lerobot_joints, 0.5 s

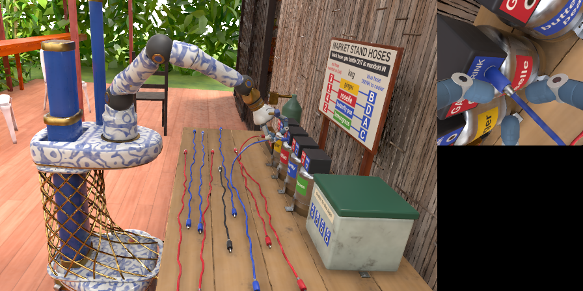R joints 52 47 57 93 116 -29 31, 701 -118 188, 63 0 -78, -78 -1 -63, 32, tips 0 -24 133, 21 12 132, -21 12 132. Torso joints 500. Base. Camera 383 -1339 606, 7 93 -36, 100 -4 7
{"j1.pos": 51.6, "j2.pos": 46.8, "j3.pos": 57.5, "j4.pos": 92.6, "j5.pos": 116.1, "j6.pos": -29.0, "j7.pos": 31.5, "grip.pos": 23, "thumb_x.pos": 0.0, "thumb_y.pos": -24.4, "thumb_z.pos": 132.8, "index_x.pos": 20.9, "index_y.pos": 12.0, "index_z.pos": 132.4, "middle_x.pos": -20.8, "middle_y.pos": 12.2, "middle_z.pos": 132.3, "t1.pos": 500.1, "forward.pos": 0.0, "left.pos": 0.0, "turn_left.pos": 0.0}

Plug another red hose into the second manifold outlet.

{"j1.pos": 62.0, "j2.pos": 43.5, "j3.pos": 70.0, "j4.pos": 101.6, "j5.pos": 122.4, "j6.pos": -30.4, "j7.pos": 19.9, "grip.pos": 22, "thumb_x.pos": 0.0, "thumb_y.pos": -22.7, "thumb_z.pos": 132.8, "index_x.pos": 19.8, "index_y.pos": 11.5, "index_z.pos": 132.4, "middle_x.pos": -19.8, "middle_y.pos": 11.7, "middle_z.pos": 132.3, "t1.pos": 500.1, "forward.pos": 0.0, "left.pos": 0.0, "turn_left.pos": 0.0}
